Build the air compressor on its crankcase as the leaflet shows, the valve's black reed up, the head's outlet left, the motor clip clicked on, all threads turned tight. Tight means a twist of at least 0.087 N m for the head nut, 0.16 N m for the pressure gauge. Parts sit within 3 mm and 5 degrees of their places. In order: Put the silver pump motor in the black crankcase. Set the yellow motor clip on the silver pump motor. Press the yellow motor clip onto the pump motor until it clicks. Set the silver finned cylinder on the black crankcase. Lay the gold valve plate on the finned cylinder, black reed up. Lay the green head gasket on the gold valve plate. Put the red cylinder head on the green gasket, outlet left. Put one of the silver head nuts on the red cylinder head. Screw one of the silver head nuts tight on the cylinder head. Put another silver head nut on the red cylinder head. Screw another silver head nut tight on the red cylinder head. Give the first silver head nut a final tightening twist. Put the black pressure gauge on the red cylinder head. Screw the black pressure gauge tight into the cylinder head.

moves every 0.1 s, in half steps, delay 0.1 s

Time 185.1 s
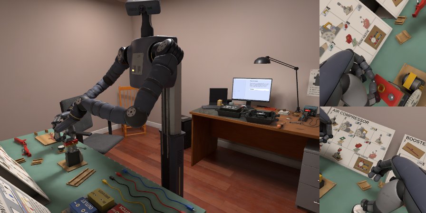C514 R351601530505581442448452429046t515516624i524577626m507577626r490540566l479539560e401538632 L380600479499600500594501534001t516467606i519445608m507457574r491460566l478461559e474559446

L500502503500506497500t501495498i500502498m500500499r499500499l501500499
L500502503498518499500t501495498i500503497m500500497r500500497l501500497
L499502504498558499500t501495498i501505497r500500497
L498504503500592497500i501506497m500500497r500500497l500500497e500450434
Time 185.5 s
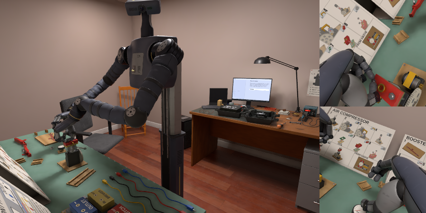C514 R351601529505581442448452429046t515516624i524577626m507577626r490540566l479539560e401538632 L380600479500600500596500527000t516466606i519445608m507456573r490460564l479461558e474558445

L498504503501600498500m500500497r500500497l500500498
L499504502503594500500t502495498m500500497r500500497l501499498
L499504502501588498500t502494497i502507496m500500497r500500497l501499498
L498504503500584500500m500500497r500499497l500499498
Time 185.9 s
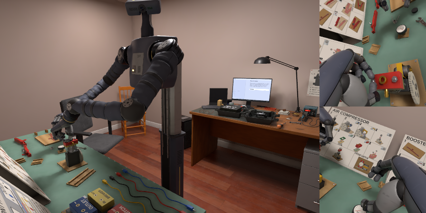C514 R351601529505581442448452429046t515516624i524577626m507577626r490540566l479539560e401538632 L380600480500600499591500460000t517466606i519445608m507456569r490460561l479460555e472547433

L498504503500584500500m500500497l500500498
L499504504501588498500m500500497r499499498l500499498e445472525
L499504504501592498500
L499504504501600498500m500499498r500499499l500499499
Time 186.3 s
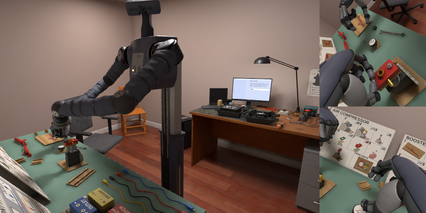C514 R351601529505581442448452429046t515516624i524577626m507577626r490540566l479539560e401538632 L380600480500600499550499413000t517466606i520445608m507456565r490459558l479459552e463539434

L501504506501608498500i500507497r500499499
L501504506501586498500t500497499i500503499e426464580
L501504506501544498500t499500500i501500500m500501501r500501500
L502504504501516498500t499502500i501498500
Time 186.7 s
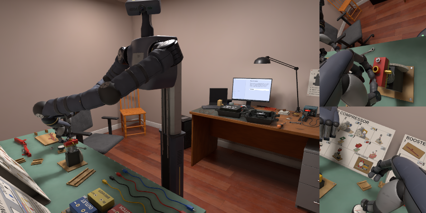C514 R351601530505581442448452429046t515516624i524577626m507577626r490540566l479539560e401538632 L380600481499600500483500402001t519466606i520445608m507455563r490458556l478458551e447533448

Lt499503500i500496500
Lt499505501i499496500
L506502499498500499500t500503500
L504500501t500499500i500497501
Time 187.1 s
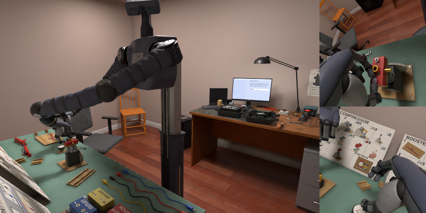C514 R351601529505581442448453429046t515516624i524577626m507577626r490540566l479539560e401538632 L379601481499600501476500403005t517469606i520443607m507456564r490459557l478458551e445532451

hold
L504500501500502500500
L504496501500504500500i501498501
L503496500498478499500i501498500e518504471
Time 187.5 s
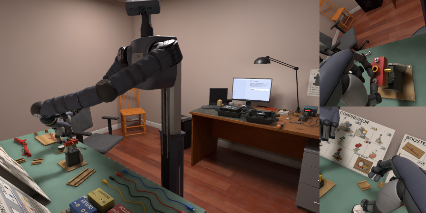C514 R351601529505581442448452429046t515516624i524577626m507577626r490540566l479539560e401538632 L379601481499600500476500403005t517468606i520441608m507456564r490459557l478458551e445532451

L502498497498432499500
L503500495501404498500
L503498495503402500500i499499500m500500502r500500502l500501501e576518424
L502500497502406501500
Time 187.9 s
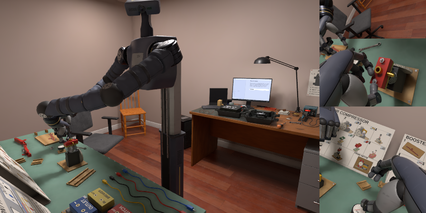C514 R351601530505581442448452429046t515516624i524577626m507577626r490540566l479539560e401538632 L379600481500600499516499401006t517468606i521439608m507456564r490459557l478458551e454536440

L500500500502410501500i498499500m500500504l500500503e557514457
L500500503502414501500m500500506r500500502l500501503e555542485
L499498502502416501500i498500500m499500506r500499504e555566512
L502500497499412502500m499500505r500500504l501502503e545568527
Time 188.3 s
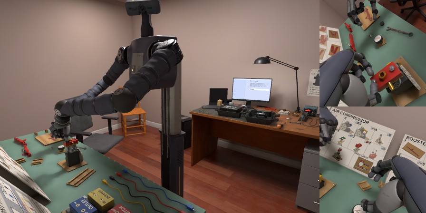C514 R351601529505581442448452429046t515516624i524577626m507577626r490540566l479539560e401538632 L379600480500600500574500432006t517468606i519438608m507457569r490459559l478459554e467540431

L502500494497410500500r500500503l501501503
L501500496499404502500i500505500m500500502r500501504l501500504
L501504498500392500500
L501504498498406499500i501505500
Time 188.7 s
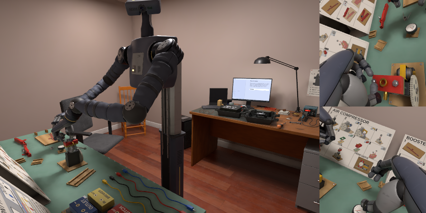C514 R351601529505581442448452429046t515516624i524577626m507577626r490540566l479539560e401538632 L380600480500600500600500492005t517468606i518439608m506457573r490459564l479461558e474553438

L500502500497450500500i501505500
L500502500497488500500i501505500
L502502501498504499500i500505499
Lt502498500i500501499
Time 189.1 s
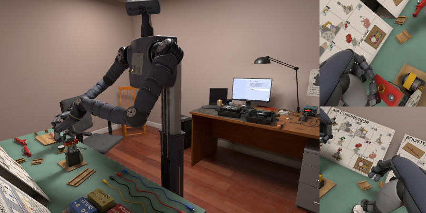C514 R351601530505581442448452429046t515516624i524577626m507577626r490540566l479539560e401538632 L380601479499600500594501534002t516468606i519445608m506457574r490460566l479461559e474559447

L500502503500504497500t502495498i501503497m500500498r500500498l500500498
L500502503498526499500t501493497i501506496m500500497r500500497
L499502504500568500500m500500497l500500497
L498502503500596500500m500500497r500500497
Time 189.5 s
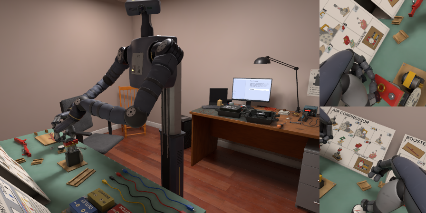C514 R351601529505581442448452429046t515516624i524577626m507577626r490540566l479539560e401538632 L380601479500600500597500525000t517466606i519445608m506457572r490460564l479461558e474558445

L498504503501598498500m500500497r500500497l501499498
L498504503501592498500m500500497r500500497l501499498
L498504503500588500500m500500497r500500497l500499498
L498504503500586500500e458454490
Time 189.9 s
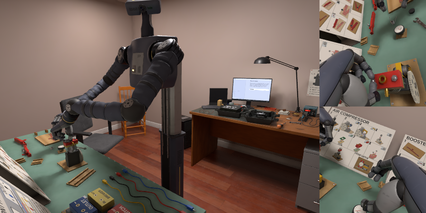C514 R351601529505581442448452429046t515516624i524577626m507577626r490540566l479539560e401538632 L380601480500600500590499457000t517466606i519445608m506457569r491460561l479460555e472547434

L498504503500588500500m500500497r500499497l500500498
L499504504501592498500e442472530
L498502506501594498500m500500497r499499498l500499498
L498504506501602498500
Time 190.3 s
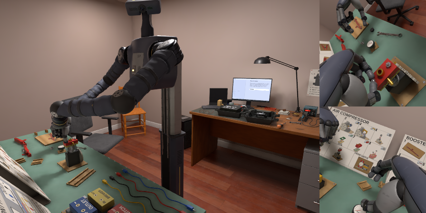C514 R351601529505581442448452429046t515516624i524577626m507577626r490540566l479539560e401538632 L380601480500600499545499411000t517466606i519445608m506457565r491459557l479460553e462539435

L500504507501604498500t500496498i501506497m500499499r500499499
L501502506501574498500t499498499i500502499m500500501r501500500l500501500e435466571
L501502506501534498500t499501500i500499500l500501501
L502500504498512499500t499502500i500497500
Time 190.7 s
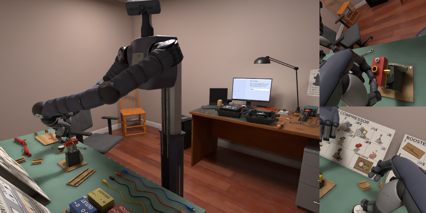C514 R351601529505581442448452429046t515516624i524577626m507577626r490540566l479539560e401538632 L380601481499600500480500402000t519466606i519445608m506456564r491459556l478459552e446533449

L503498502t499504500i499496500
L502498501498466499500t499504500i499496500
L500500500500424500500t500502500e563524422
L502500494500406500500t500499500i499496500m500500503r499501502l501500502
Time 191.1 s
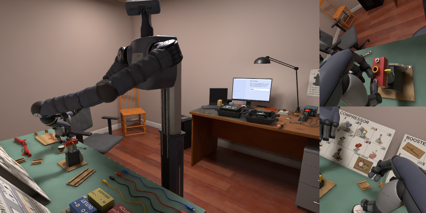C514 R351601529505581442448452429046t515516624i524577626m507577626r490540566l479539560e401538632 L379600481499600500478500402005t518469606i518442608m506457564r491459557l478459552e447533448

L503498495503404500500i500497500m500500506r499499504l501502503
L502498497502406501500m500500506r499501505l501502503
L502500501502412501500m500500506l501502503e557518462
L499498502502416501500r500500502l500500502e556546491
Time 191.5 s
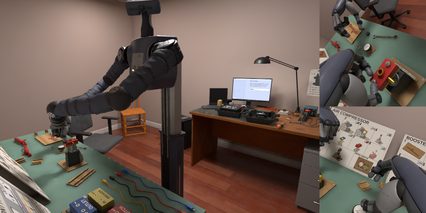C514 R351601529505581442448452429046t515516624i524577626m507577626r490540566l479539560e401538632 L380601480500600499552499414007t518469606i518438608m506457570r490459561l479461555e462537433

L500500500500414500500r500500502l500500502e551560511
L502500494500412500500r500500502
L502500494499412502500m500500501r500500502l500500502
L502502497497406500500t500495500i500505500r500500503l500499502
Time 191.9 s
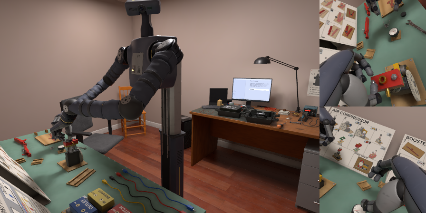C514 R351601530505581442448452429046t515516624i524577626m507577626r490540566l479539560e401538632 L379600480501600500589499454007t518469606i518437608m506457573r490460563l479462558e472547433

L501504498498392499500r500500502
L501504498500410500500i500505500
L500502500497456500500t500502500i501505500
L500502500497492500500t501503500i501505500
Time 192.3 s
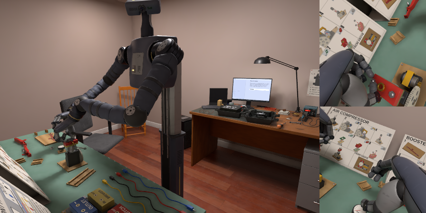C514 R351601529505581442448452429046t515516624i524577626m507577626r490540566l479539560e401538632 L380601479500600501596500530001t517466606i518442608m506457574r490460566l478461560e474558445

L499502502498504499500i501505499
Lt502499500i500501499
L500502503500504497500t501496499i500503498m500500498r500500498l501500498
L502502504498530499500t502493497i501505496m500500497r500500497l501500497
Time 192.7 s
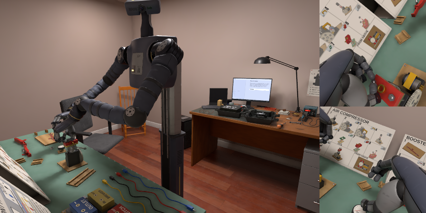C514 R351601529505581442448453429046t515516624i524577626m507577626r490540566l479539560e401538632 L380601479500600500595500532001t516468606i519446608m506457574r490460566l478461560e473558446

L499502504498572499500i501506496m500500497r500500497
L498504503501598498500t502494497i502508495m500500497r500500497l501500497
L498504503501598498500i502509496m500500497r500500497
L498504503500592500500i501508496m500500497r500500497l500500498
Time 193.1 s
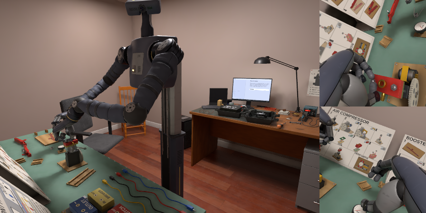C514 R351601529505581442448452429046t515516624i524577626m507577626r490540566l479539560e401538632 L380601480501600499599499488000t517466606i519445608m507457571r490460563l479461557e474552437

L499504504500586500500m500500497r500500497l500500498
L499504504500584500500e460458494
L498504503501586498500m500500497r500499497l500499498
L499504504501590498500e442474530
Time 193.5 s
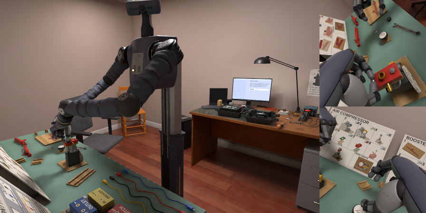C514 R351601529505581442448452429046t515516624i524577626m507577626r490540566l479539560e401538632 L380601480500600499571499430000t517466606i519445608m507457567r490460559l479461554e468542432

L498504506501592498500
L500504507501598498500t500493497m500499498r499499499l500499499
L503504507501602498500t499494497e413464585
L501504506501576498500t500498499i501503499m500500499r500499500
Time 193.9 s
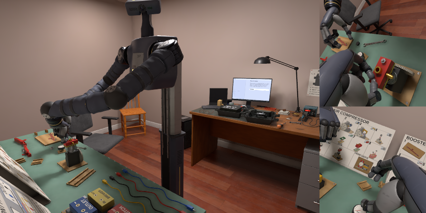C514 R351601529505581442448452429046t515516624i524577626m507577626r490540566l479539560e401538632 L380601480499600499511499401000t518466606i519445608m507456564r490459557l478459552e454536441

L501504506501536498500t500501500i500499500m500501501r501501500l500501501
L502504504498512499500t500502500i500498500
Lt499503500i499496500
Lt499504500i499495500
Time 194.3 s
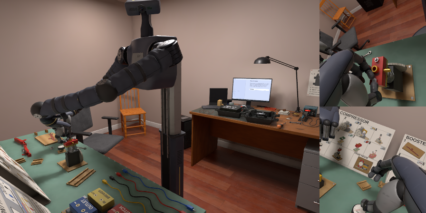C514 R351601530505581442448452429046t515516624i524577626m507577626r490540566l479539560e401538632 L379601481499600500476500403001t519467606i519445608m507457564r491459557l478460553e445532450

hold
L502500501501500498500t500501500
L503498500501502498500t500498500i499497501
L503496500500502500500
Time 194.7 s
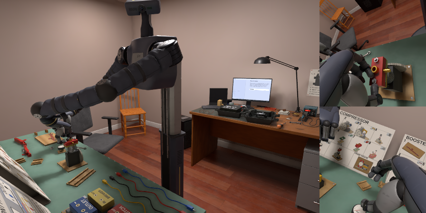C514 R351601530505581442448452429046t515516624i524577626m507577626r490540566l479539560e401538632 L379601481500600500476500403007t518471606i518441607m507457564r491460557l478460553e445532451

L501496498499470502500
L500498497499428502500i500499501e560522422
L501500496500406500500i500501500
L502500497502404501500
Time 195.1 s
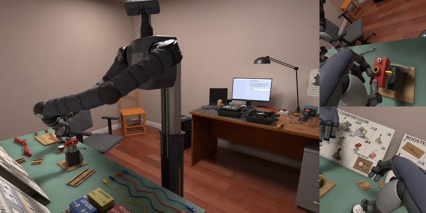C514 R351601530505581442448452429046t515516624i524577626m507577626r490540566l479539560e401538632 L379601481500600499500499400006t518469606i518439608m507457564r491460557l478460553e451534443

L500500497502406501500i500499499m500500501r500500501
L500498500502410501500i500498500m500500502l501500501e556514456
L499498502502416501500m500500504r499500503l501500502e554538482
L500500500502416501500m500500506r499500504l501502503e555566512
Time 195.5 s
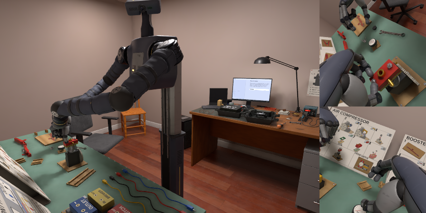C514 R351601529505581442448452429046t515516624i524577626m507577626r490540566l479539560e401538632 L379601480500600499564499423006t518469606i518439608m507457565r491460558l478460553e464537431

L501500496499412502500m500500506r500501503
L502500494499412502500t499500500r500500502l500501502e530556534
L500500497500406500500t499495500i500505500m500499503r500500505l500499504
L501504498498394499500
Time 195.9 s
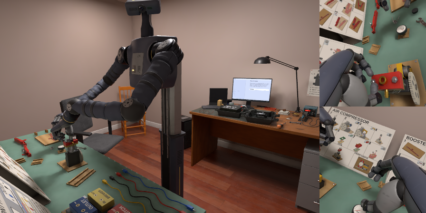C514 R351601529505581442448452429046t515516624i524577626m507577626r490540566l479539560e401538632 L380601480500600500597500475006t518469606i518438608m507457572r490460561l479462556e474550435

L501502498497408500500i501505500
L500502500497452500500t501502500i501505500
L500502500498488499500i501505500
L500504500500502497500t502502500i501505500
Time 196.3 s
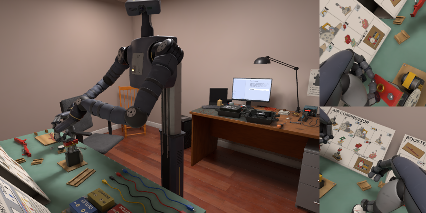C514 R351601530505581442448452429046t515516624i524577626m507577626r490540566l479539560e401538632 L380601479499600500594501533001t516466606i519444608m507456574r490460566l479461560e474559447

L500504503500504497500t502498499i500502498
L502502504498506499500t501495498i500503497m500500497r500500498l500500498
L502502504500526500500t501495498r500500497
L499504504501568498500t501495498i501506497m500500497r500500497l501500497
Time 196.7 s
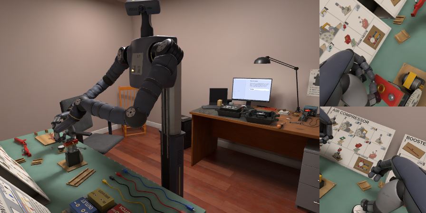C514 R351601529505581442448453429046t515516624i524577626m507577626r490540566l479539560e401538632 L380601479500600499595500531001t517466606i519445608m507456573r490460566l479461559e474559446

L498504503500596497500m500500497r500500497e497448434
L498504503500598500500t502494497i502508496m500500497r500500497l501499498
L498504503500592500500m500500497r500500497l500500498
L498504503501588498500m500500497r500500497l500500498
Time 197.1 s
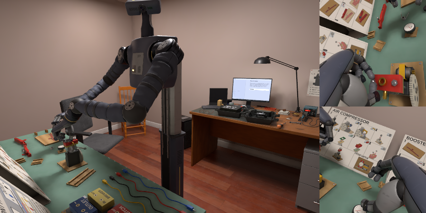C514 R351601529505581442448452429046t515516624i524577626m507577626r490540566l479539560e401538632 L380601480500600499596500472000t516466606i519445608m507456569r490460562l479460556e473550435

L499504504501584498500m500500497l500500498
L499504504500584500500m500500497r500499498l500499498
L498504506501590498500e441470527
L498504506501594498500m500499498r500499498l500499498
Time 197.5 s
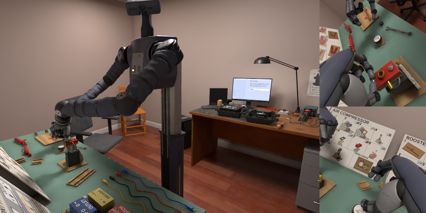C514 R351601529505581442448452429046t515516624i524577626m507577626r490540566l479539560e401538632 L380601480499600499561500421000t517466606i520445608m507456565r490460559l479460553e466541433

L500504507501600498500
L500506507501604498500e412464590
L501504506501578498500t500497499i500503499
L501504506501540498500t499500500i500499500m500501501r500500501l500500501
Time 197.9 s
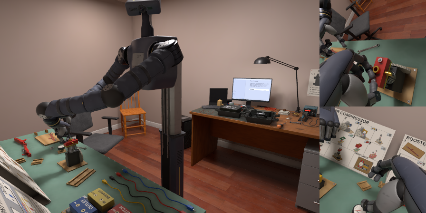C514 R351601529505581442448452429046t515516624i524577626m507577626r490540566l479539560e401538632 L380601481499600500493500400001t518466606i520446608m507455563r491459557l478459552e449534446

L505502503498516499500t498502500i500498500
L505500503498508499500t498504500i500497500
L504500501500476500500t499505501i500496500e519506469
L503500500500432500500t500503500i500496500
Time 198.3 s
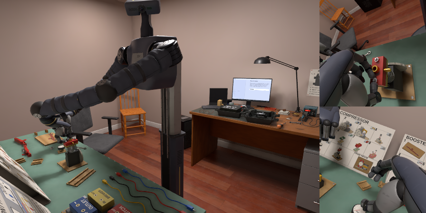C514 R351601529505581442448453429046t515516624i524577626m507577626r490540566l479539560e401538632 L379601481499600500475500403003t517468606i520444608m507456564r491459558l478459552e445532451

L505498496501406498500t500499500i500495500m500500501r500500501l500501501
L503498495501404498500
L501498496502406501500i499497500m500501504r500500503l501501502e564508437
L500500500502410501500t500499500m500500506r500500504l501501504e557512454
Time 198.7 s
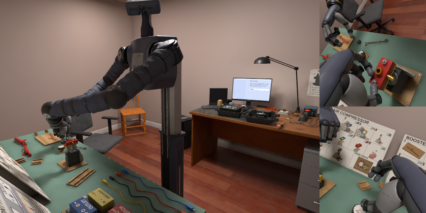C514 R351601529505581442448452429046t515516624i524577626m507577626r490540566l479539560e401538632 L379601481500600499533499406007t517469606i520438608m507456565r491459558l478460553e458537436

L500500503502414501500i498500500m499500506e556540483
L502500501500416500500m499500505r499500503l500501504e556570515
L502500497500412500500l500500502
L501500496499410502500m500500502r500500502l500500502e532560538
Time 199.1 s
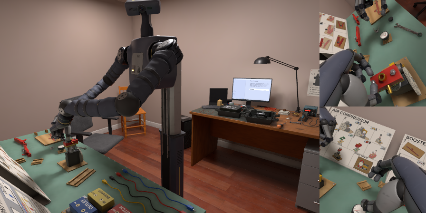C514 R351601530505581442448452429046t515516624i524577626m507577626r490540566l479539560e401538632 L379601481500600500583500444007t517469606i518437608m506456572r490460563l479461557e470544432

L501500496499404502500t500495500i500505500m500500502r500500503
L502504497498392499500r500500502
L501504498498406499500i501505500
L500504500497450500500t501502500i501505500
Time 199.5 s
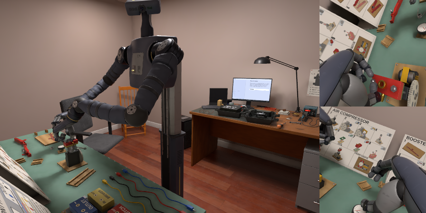C514 R351601529505581442448453429046t515516624i524577626m507577626r490540566l479539560e401538632 L380601480500600501599500513002t517466607i518441608m506457574r490460566l479461559e475557443

L500504500497488500500i501505500
L500504500498502499500i500506500
L500504503500504497500t502499499i500501498
L500504503500506497500t502495498i501503497m500500498r500500498l500500498
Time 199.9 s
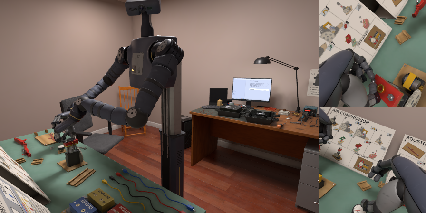C514 R351601529505581442448452429046t515516624i524577626m507577626r490540566l479539560e401538632 L380601479499600500594501533001t516468606i519446609m506457574r490460566l479461559e474560448

L502502504498526499500m500500497r500500497l501500497e499486477
L499502504498568499500i501505498m500500497r500500497
L498504503500596497500t502495498i501506497m500500497r500500497l501499497
L498504503500598497500m500500497r500500497
